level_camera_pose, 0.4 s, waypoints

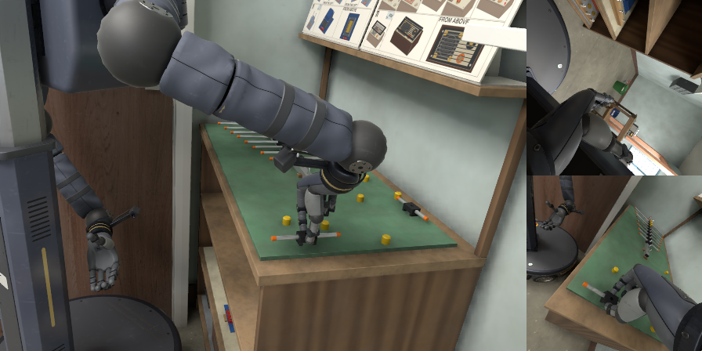R 110 372 653, 0 100 0, -24 0 97, 8, tips 15 29 124, 16 60 125, 6 44 72, -10 40 63, -21 39 57. L -332 596 841, 7 -48 -87, -47 -79 40, 96, tips 15 12 123, 21 -106 124, 4 -106 125, -13 -107 122, -28 -104 102. Base. Camera 1217, 3 38 92, 100 -9 0
R527593413500600500476500597008t500500500i500500500m500500500r500500500l500500500 L417649460507452413453421540096t500500500i500500500m500500500r500500500l500500500 B500500500

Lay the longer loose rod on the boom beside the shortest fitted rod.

R528583428500600500476500597000t502518495i503483494m500500495r500500495l500501496
